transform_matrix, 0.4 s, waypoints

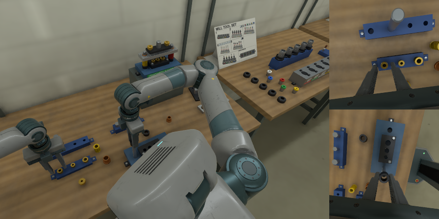R 451 -79 156, 0 0 -100, -100 0 0, 28. L 554 234 53, 0 0 -100, 0 -100 0, 40. Base. Camera -12 88 862, 57 -39 -72, -52 -85 5
right matrix: 0.000 -1.000 -0.003 0.451 -1.000 0.000 -0.004 -0.079 0.004 0.003 -1.000 0.156; gripper: 0.028
left matrix: 1.000 0.003 0.003 0.554 0.003 -1.000 -0.002 0.234 0.003 0.002 -1.000 0.053; gripper: 0.040
base: 0.000 0.000 0.000

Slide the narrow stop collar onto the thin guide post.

right matrix: 0.000 -1.000 0.004 0.452 -1.000 0.000 -0.006 -0.078 0.006 -0.004 -1.000 0.104; gripper: 0.000
left matrix: 1.000 0.003 0.003 0.554 0.003 -1.000 0.000 0.235 0.003 0.000 -1.000 0.053
